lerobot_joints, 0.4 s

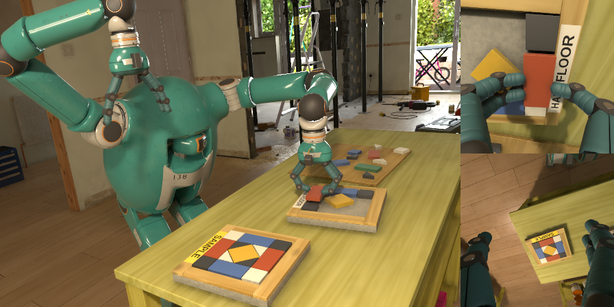R joints 27 135 40 107 141 -101 -42, 357 -257 326, 0 0 -100, 0 100 0, 126, tips 0 -75 146, 12 74 147, -12 74 147. L joints 117 56 -80 92 -85 86 -95, 560 124 44, 0 0 -100, -91 -41 0, 31, tips 0 26 130, 12 -23 131, -12 -23 130. Torso joints 330. Base. Camera 1192 -651 468, -76 59 -28, 64 76 -10
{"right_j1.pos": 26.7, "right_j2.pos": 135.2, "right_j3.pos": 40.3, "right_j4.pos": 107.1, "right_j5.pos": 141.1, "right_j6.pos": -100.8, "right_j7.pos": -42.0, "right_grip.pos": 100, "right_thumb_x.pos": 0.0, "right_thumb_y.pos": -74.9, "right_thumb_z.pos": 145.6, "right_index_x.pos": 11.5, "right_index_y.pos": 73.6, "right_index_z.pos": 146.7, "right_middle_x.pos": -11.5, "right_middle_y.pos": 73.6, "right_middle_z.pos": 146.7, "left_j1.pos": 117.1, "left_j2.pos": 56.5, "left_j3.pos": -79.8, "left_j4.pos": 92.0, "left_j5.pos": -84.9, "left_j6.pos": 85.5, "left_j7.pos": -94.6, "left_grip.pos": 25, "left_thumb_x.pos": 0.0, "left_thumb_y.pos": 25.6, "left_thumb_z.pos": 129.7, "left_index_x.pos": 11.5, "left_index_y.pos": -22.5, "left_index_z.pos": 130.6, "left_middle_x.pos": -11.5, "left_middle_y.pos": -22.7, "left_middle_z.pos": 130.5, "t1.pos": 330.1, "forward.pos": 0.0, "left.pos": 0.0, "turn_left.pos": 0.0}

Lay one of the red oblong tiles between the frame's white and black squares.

{"right_j1.pos": 26.7, "right_j2.pos": 135.2, "right_j3.pos": 40.3, "right_j4.pos": 107.2, "right_j5.pos": 141.1, "right_j6.pos": -100.8, "right_j7.pos": -42.0, "right_grip.pos": 100, "right_thumb_x.pos": 0.0, "right_thumb_y.pos": -74.9, "right_thumb_z.pos": 145.6, "right_index_x.pos": 11.5, "right_index_y.pos": 73.6, "right_index_z.pos": 146.8, "right_middle_x.pos": -11.5, "right_middle_y.pos": 73.6, "right_middle_z.pos": 146.8, "left_j1.pos": 117.0, "left_j2.pos": 56.4, "left_j3.pos": -79.8, "left_j4.pos": 91.6, "left_j5.pos": -85.1, "left_j6.pos": 85.4, "left_j7.pos": -95.5, "left_grip.pos": 13, "left_thumb_x.pos": 0.0, "left_thumb_y.pos": 18.7, "left_thumb_z.pos": 126.5, "left_index_x.pos": 11.5, "left_index_y.pos": -16.6, "left_index_z.pos": 128.4, "left_middle_x.pos": -11.5, "left_middle_y.pos": -17.7, "left_middle_z.pos": 128.4, "t1.pos": 330.2, "forward.pos": -0.3, "left.pos": 0.2, "turn_left.pos": 0.0}
